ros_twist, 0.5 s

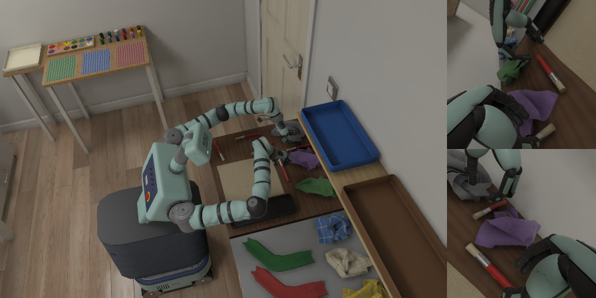R 672 -31 833, -1 0 -100, 100 0 -1, 30, tips 13 18 104, 18 60 105, 3 60 105. L 740 104 841, 22 5 -97, -24 97 -1, 26, tips 12 -20 104, 18 -59 105, 4 -58 105. Base. Camera 283 -1055 2262, 8 64 -76, 97 -22 -9

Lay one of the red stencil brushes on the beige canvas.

right_twist: {linear: {x: 0.037, y: 0.015, z: -0.042}, angular: {x: 0.01, y: -0.01, z: 0.02}}
right_gripper: {position: 0.030}
right_thumb: {thumb_x: 0.000, thumb_y: 0.000, thumb_z: 0.000}
right_index: {index_x: 0.000, index_y: 0.000, index_z: 0.000}
right_middle: {middle_x: 0.000, middle_y: 0.000, middle_z: 0.000}
left_twist: {linear: {x: 0.067, y: -0.027, z: -0.034}, angular: {x: 0.03, y: -0.09, z: -0.47}}
left_gripper: {position: 0.025}
left_thumb: {thumb_x: 0.000, thumb_y: 0.000, thumb_z: 0.000}
left_index: {index_x: 0.000, index_y: 0.000, index_z: 0.000}
left_middle: {middle_x: 0.000, middle_y: 0.000, middle_z: 0.000}
cmd_vel: {linear: {x: 0.000, y: 0.000}, angular: {z: 0.000}}
